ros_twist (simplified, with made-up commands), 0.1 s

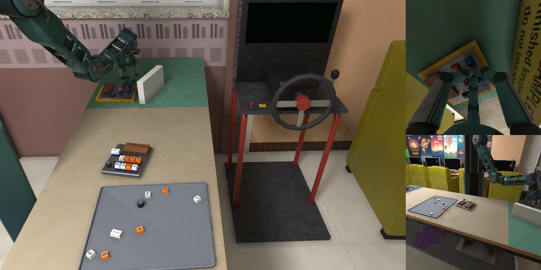R 480 310 852, 1 1 -100, -9 -100 -1, 1, tips 0 -8 153, 8 5 153, -7 4 152. Base. Camera -61 -949 1495, 50 64 -58, 79 -62 1

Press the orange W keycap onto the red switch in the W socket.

twist: {linear: {x: 0.000, y: 0.000, z: 0.000}, angular: {x: 0.00, y: 0.00, z: 0.00}}
gripper: {position: 0.034}
thumb: {thumb_x: 0.000, thumb_y: 0.066, thumb_z: -0.063}
index: {index_x: -0.071, index_y: -0.040, index_z: -0.098}
middle: {middle_x: 0.070, middle_y: -0.039, middle_z: -0.095}
cmd_vel: {linear: {x: 0.000, y: 0.000}, angular: {z: 0.00}}
